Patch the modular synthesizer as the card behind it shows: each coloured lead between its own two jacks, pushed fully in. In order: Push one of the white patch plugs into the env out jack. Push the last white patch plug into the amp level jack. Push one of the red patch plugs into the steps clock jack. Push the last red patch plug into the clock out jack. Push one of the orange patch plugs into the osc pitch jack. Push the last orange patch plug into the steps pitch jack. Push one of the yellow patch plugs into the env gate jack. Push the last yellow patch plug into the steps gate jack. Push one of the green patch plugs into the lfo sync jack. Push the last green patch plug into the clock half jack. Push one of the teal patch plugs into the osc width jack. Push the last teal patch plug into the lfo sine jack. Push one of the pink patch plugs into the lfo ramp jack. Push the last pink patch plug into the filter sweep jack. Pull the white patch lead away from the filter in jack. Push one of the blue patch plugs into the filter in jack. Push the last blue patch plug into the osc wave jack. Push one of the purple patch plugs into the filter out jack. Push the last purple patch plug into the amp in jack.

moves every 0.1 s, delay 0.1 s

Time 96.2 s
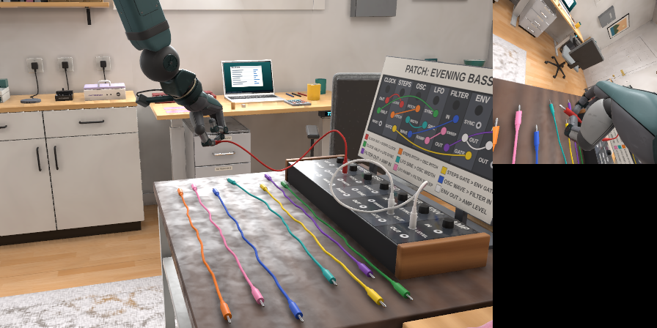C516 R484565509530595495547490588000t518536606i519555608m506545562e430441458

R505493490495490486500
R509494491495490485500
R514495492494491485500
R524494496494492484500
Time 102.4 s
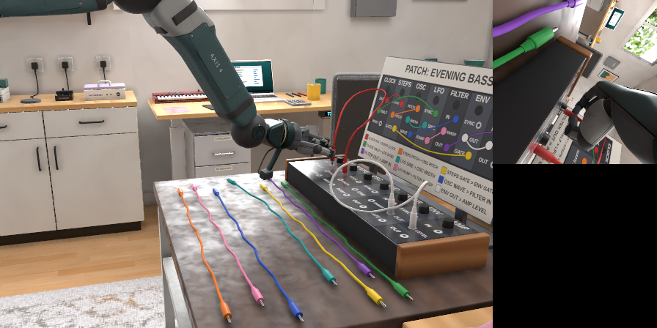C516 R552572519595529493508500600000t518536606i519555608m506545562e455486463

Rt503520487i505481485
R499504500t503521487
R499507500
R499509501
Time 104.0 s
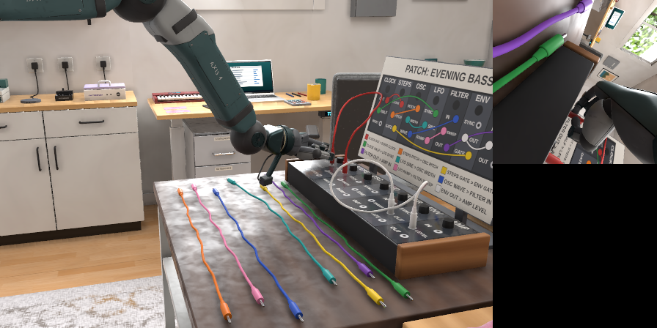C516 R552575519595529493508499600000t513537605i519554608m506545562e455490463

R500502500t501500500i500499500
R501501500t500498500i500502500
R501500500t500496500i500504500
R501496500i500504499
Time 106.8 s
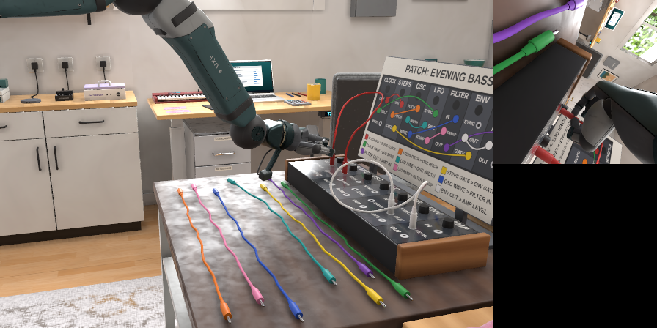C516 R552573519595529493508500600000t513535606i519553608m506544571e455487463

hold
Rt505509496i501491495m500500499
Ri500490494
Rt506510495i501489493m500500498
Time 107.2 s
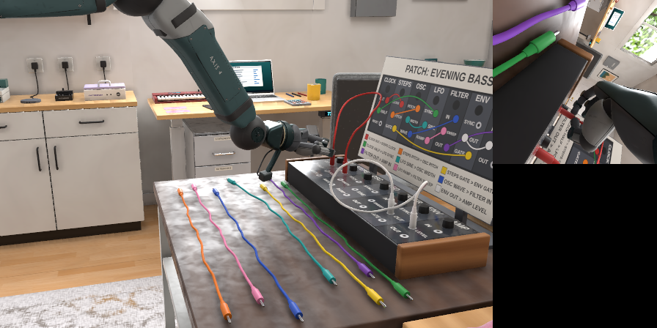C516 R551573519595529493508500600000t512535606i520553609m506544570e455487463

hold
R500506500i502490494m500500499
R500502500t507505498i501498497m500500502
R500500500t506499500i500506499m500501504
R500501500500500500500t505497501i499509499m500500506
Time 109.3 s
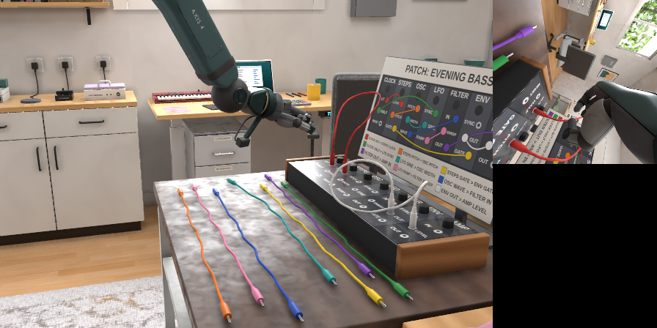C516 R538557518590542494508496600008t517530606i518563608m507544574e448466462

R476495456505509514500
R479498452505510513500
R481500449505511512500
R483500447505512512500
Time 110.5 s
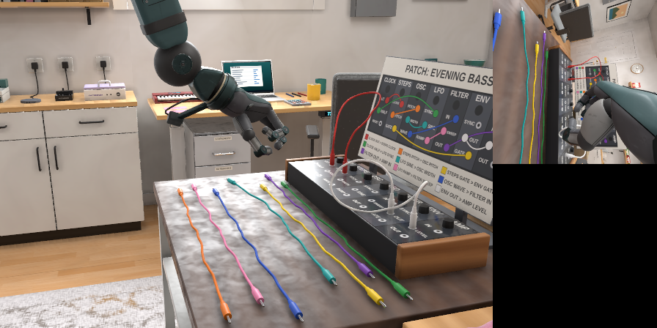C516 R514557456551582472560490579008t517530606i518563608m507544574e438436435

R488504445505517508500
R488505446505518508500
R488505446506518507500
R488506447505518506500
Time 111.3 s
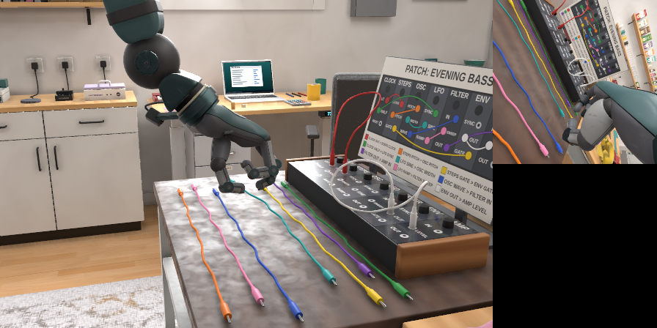C516 R502561413517594470592496538008t517530606i518563608m507544574e436432417

R489517450505518504500
R489522453504516503500
R490528460503513502500
R492531467502510502500
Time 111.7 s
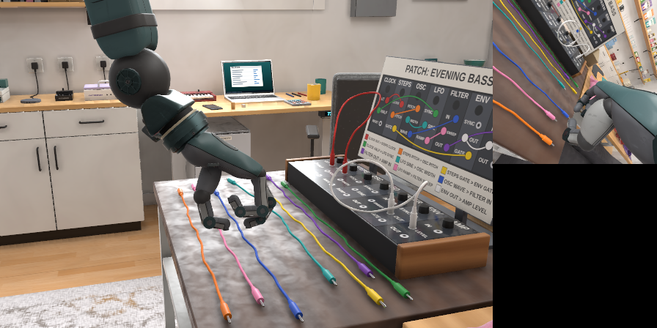C516 R497569395505596474599499515008t517530606i518563608m507544574e439434407

R494530475501507501500
R495526483500504500500
R496520489499502499500
R498513493499501500500
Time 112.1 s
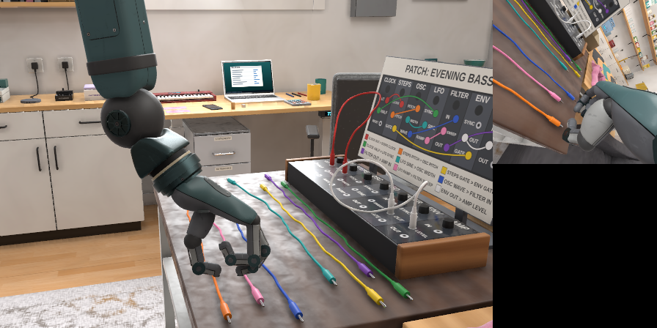C516 R495580386501597475600500505008t517530606i518563608m507544574e446443400

R499508496500501500500
R500504498
R500502499
hold
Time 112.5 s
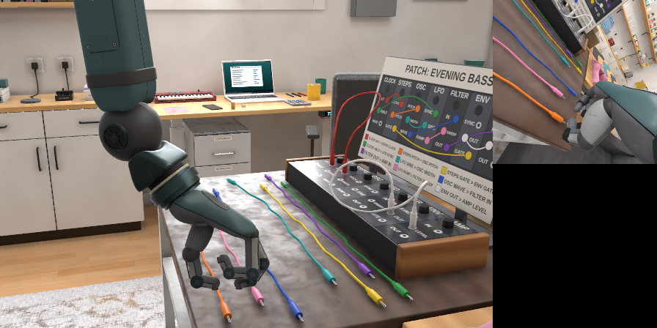C516 R495583384501597474600500504008t517530606i518563608m507544574e448446398

hold
R499506502
R498511505500499500500
R498517507500498500500
R498520507
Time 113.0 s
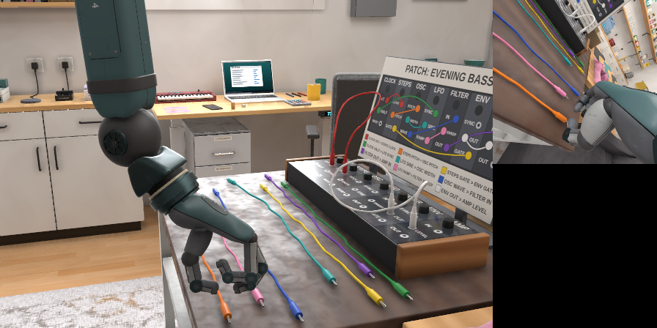C516 R494585385501597474600500505008t517530606i518563608m507544574e450448398

R499519505500499500500
R500515502
R500510501
R500506501
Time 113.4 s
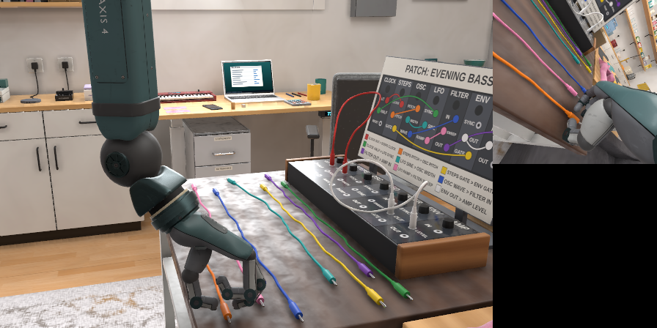C516 R494592387502597474600500507008t517530606i518563608m507544574e454454398

R500504500
hold
R500502500
Rt500505500i500496501
hold
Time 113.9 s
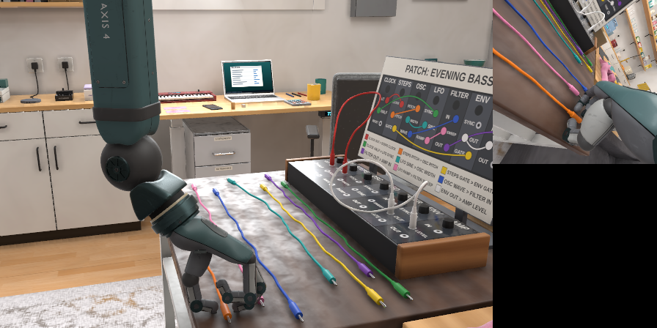C516 R494593387502597474600500507008t517530606i518563607m507544574e455455397

Ri500496501
Ri500495500
Rt500502500i500495500
Rt501500500i500498500
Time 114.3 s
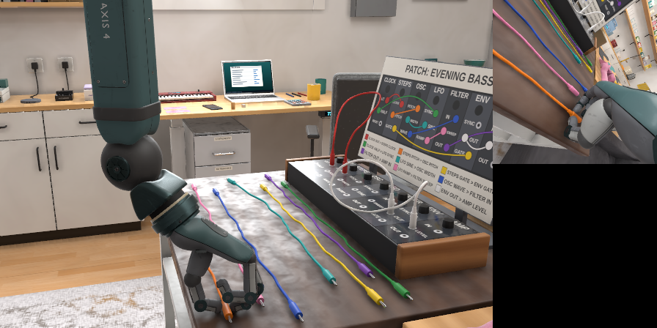C516 R494593387502597474600500506001t517535606i518558608m507544574e455455398

Rt501503497i501495497m500500499
Rt501510493i502490493m500500497
Rt501515490i503485490
Rt501514492i503486491m500500497
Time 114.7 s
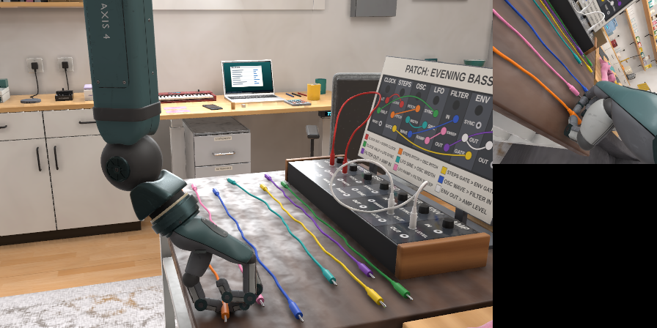C516 R494593387502597474600500506000t518536605i519557607m507544573e455455397

Rt501516492i503484491m500500497
Rm500500497
Rm500500497
Rt502515491i503484490m500500497
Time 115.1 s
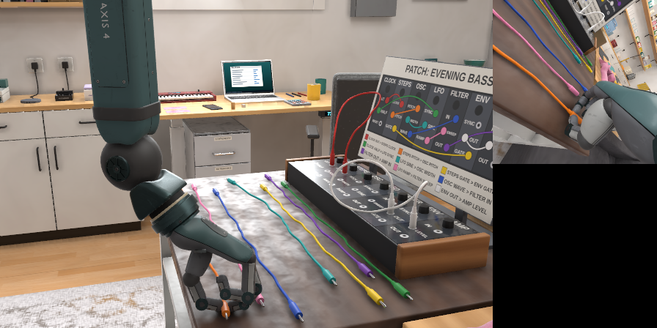C516 R494593387502597474600500506000t518537605i519556608m507544569e455455397

R500500500t502513493i503486491m500500497
R500493500501502499500t502512494i502487492m500500497
R501483501503504497500t501510495i502488493m500500497
R503475505505506495500t501506497i502492495m500500497
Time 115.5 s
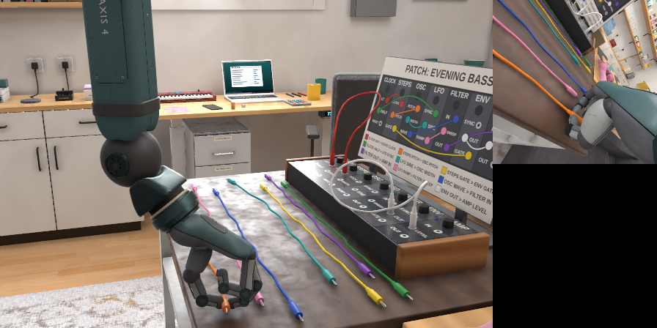C516 R494591387502597476600499505000t518537605i519556608m507544565e454454398

R507471510507507493500t501503499i500495497m500501498
R511472516509508492500
R513473520510508491500t501503499m500501499
R515474523512508491500i500496497
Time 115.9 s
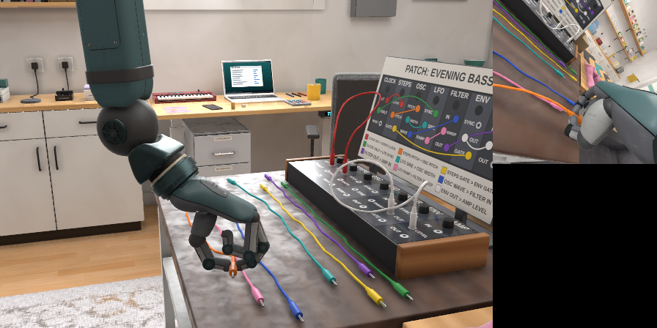C516 R497579393510598486599489493000t518536606i519556608m507545563e449445401

R516475525513508490500
R517476527514508490500t500504498
R519476529514507490500t500505497i501494496
R521478531515506490500t500504498i501495497
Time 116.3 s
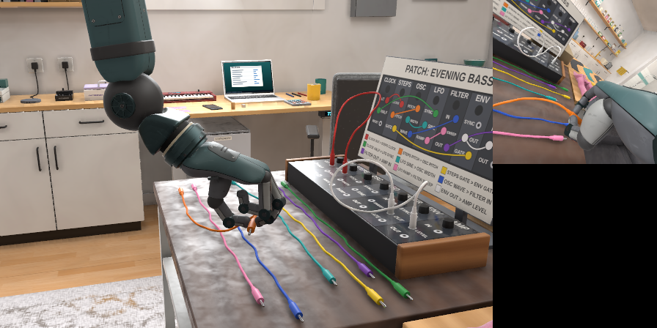C516 R505567404523597502595478479000t518536606i519556608m507545562e444439407

R522480533516506490500i501494496
R523483536517505491500t501506498i502493496
R525485538517504491500t501507497i502492495
R527487540517503492500t501508496i502491494
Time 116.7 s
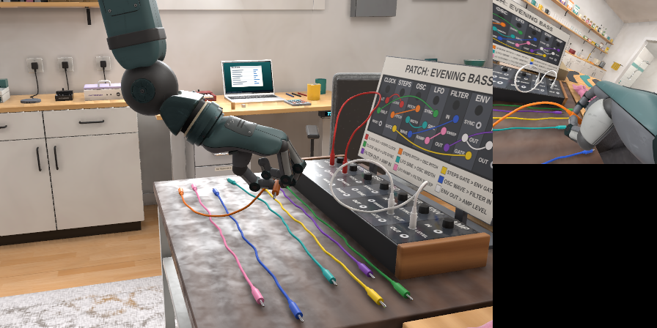C516 R514559418536591522590473466000t518536606i519556608m507545562e443437413

R528489542518502492500t501509496i501490494
R528491543518501493500
R529493544518501494500t501510496i502489494
R529494545518500495500
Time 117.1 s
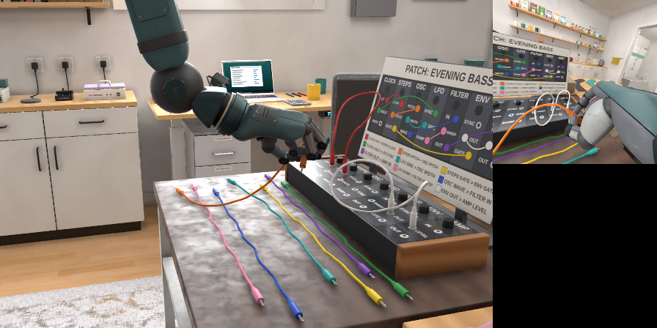C516 R526553436546578542586474456000t518536606i519555608m507545562e445440420

R530495545518500495500
R530497545517500495500
R530499545517500496500
R530500544518500496500
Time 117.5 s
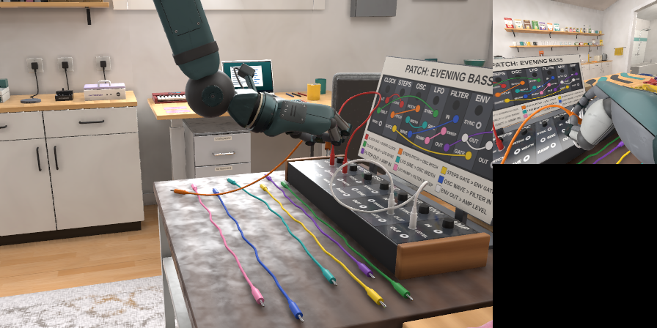C516 R539551455550562560584480450000t518536606i519555608m507545562e450447428

R530500544518500497500
R530502544519500498500
R530505544519500498500
R529510541519500498500
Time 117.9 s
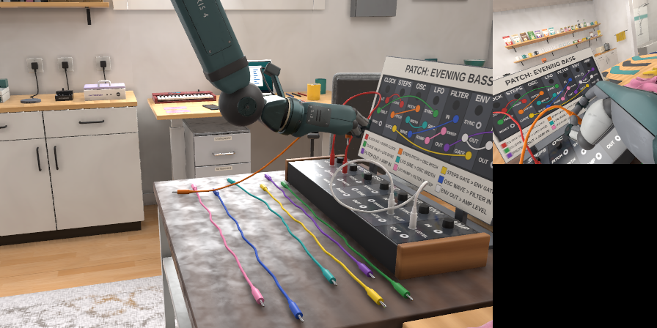C516 R551550475552542574584492446000t518536606i519555608m507545562e456457436

R525518535518500498500
R517531525517500499500
R510540513513501500500
R505539505508501500500
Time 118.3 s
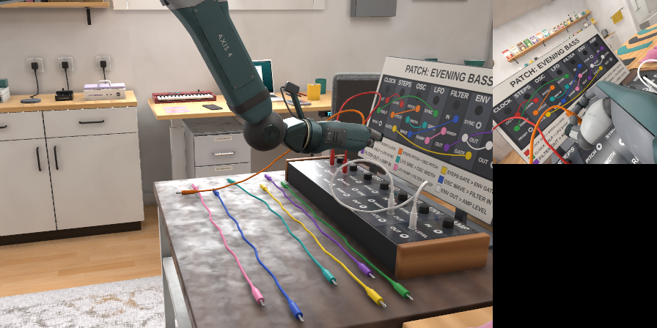C516 R560558489552522583584504446000t518536606i519555608m507545562e462474444

R502531501
R500521499501500500500t501508496i502490493
R500513498t501505498i502493495
R500507498t500503499i501495496
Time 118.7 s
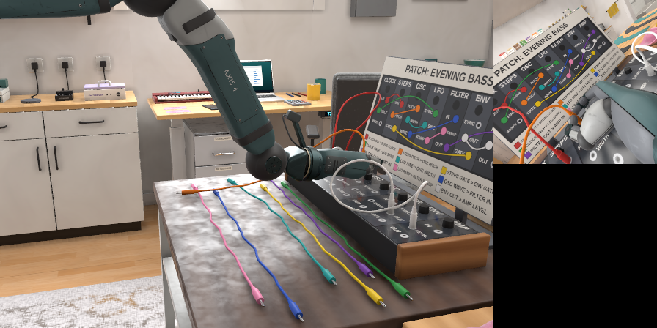C516 R561569490553518583584507446000t518536606i519555608m507545562e464487445

R501504499
hold
R500501500500500500500
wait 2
Rt501505498i501493496m500500501
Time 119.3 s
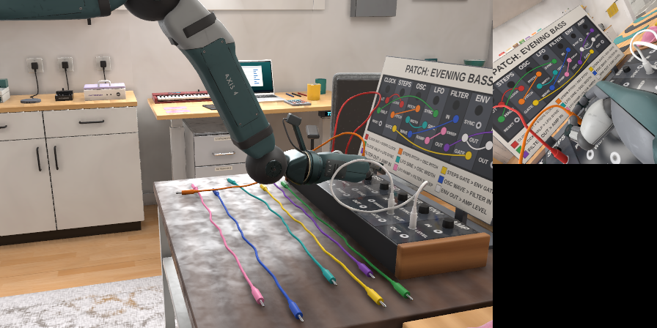C516 R561570490553518583584507446000t518536606i519556608m507545562e465489445

Rt501508496i502491494
hold
Ri502490494
Rt501508497
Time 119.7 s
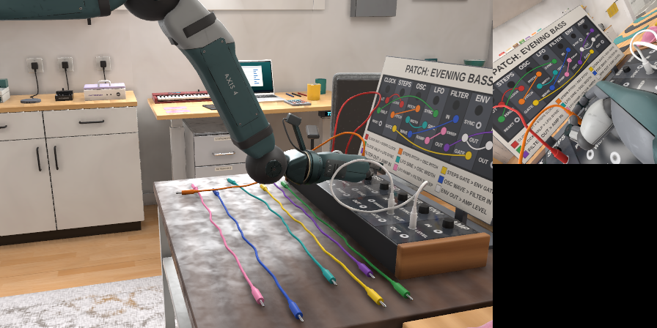C516 R561570490553518583584507446000t518536606i519555608m507545563e465489445

hold
R500502500
R501504500
R501507500
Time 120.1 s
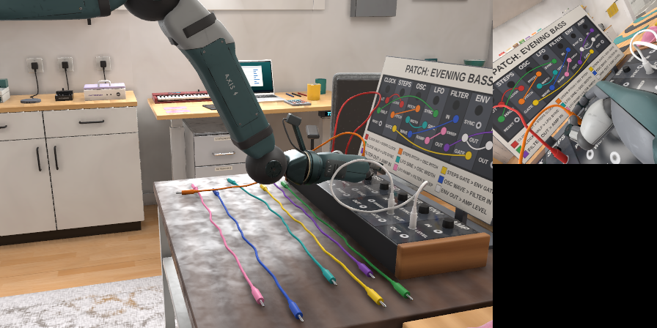C516 R561570490553518583584507446000t518536606i519555608m507545563e465489445

R501508500
R500506501
R500505500
R500505500
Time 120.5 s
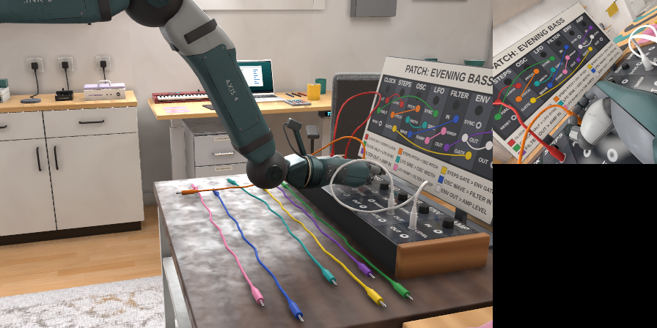C516 R561572490553518583584507446000t518536606i519555608m507545563e465491445

R500504499
R498504499t501510495i503489492
Rt501510496m500500499
R498502499499500500500t500508496i502490493
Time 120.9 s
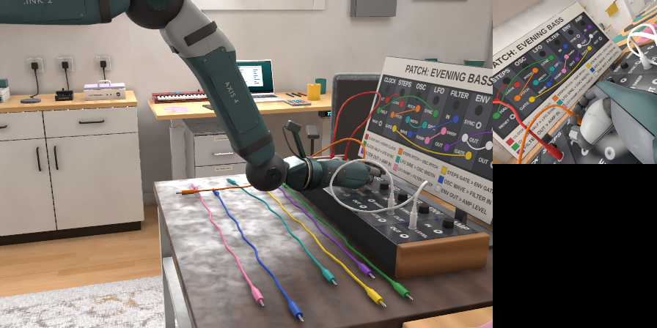C516 R561573489553518583584507446000t518536606i519555608m507545563e465492445

R498502498495499501500
R498502498489498503500t501509496
R499501498486498504500t501511495i501488491
R499501498487497503500t500508496i500490493
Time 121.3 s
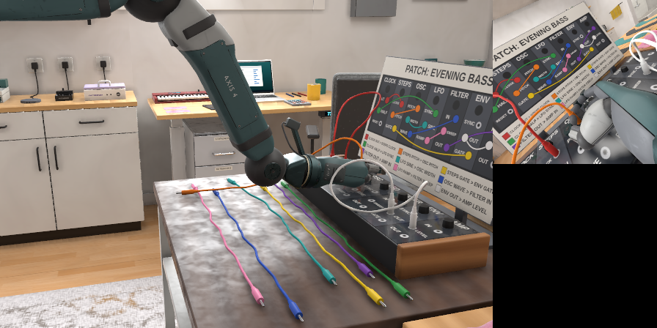C516 R560574489551527582584503446000t519536606i521555608m507545562e465489445

R499501498491498502500t500510496
R499502499t500512494i502488491
Rt500514492i503486490
Rt501516491i504484489
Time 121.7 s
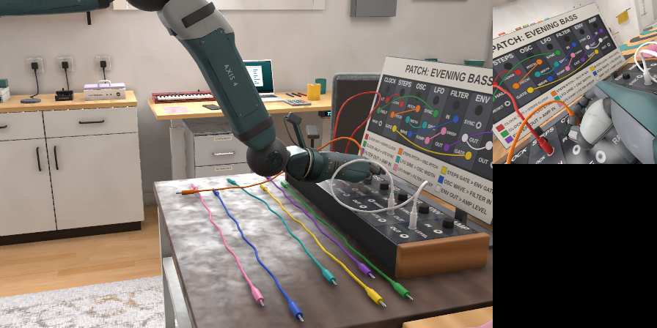C516 R560574488548537579585500448000t519535607i519555608m507545562e464485444

Rt501518489i504483487
Rt501520488i504481486
hold
R499504500
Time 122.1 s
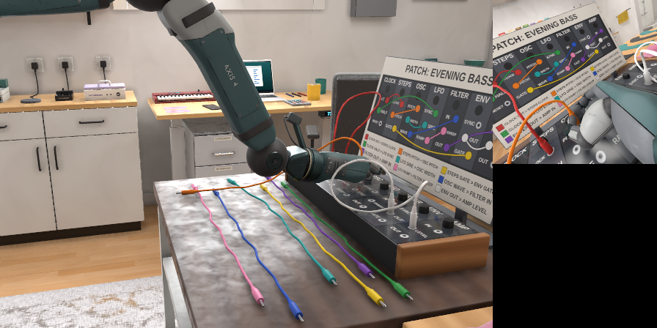C516 R560574488548537579585500448000t519536607i519555608m507545562e464485444

R499505500i504481485
R499506500
hold
hold
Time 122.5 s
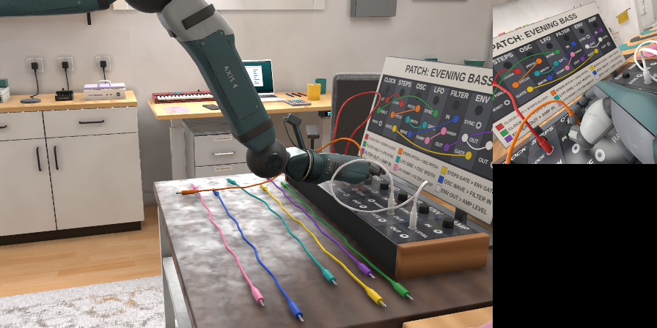C516 R560575488548537579585500448000t519536607i519555608m507545562e464486445

hold
R499505500t501520487
R499507499t501521486i504480484
R499510499
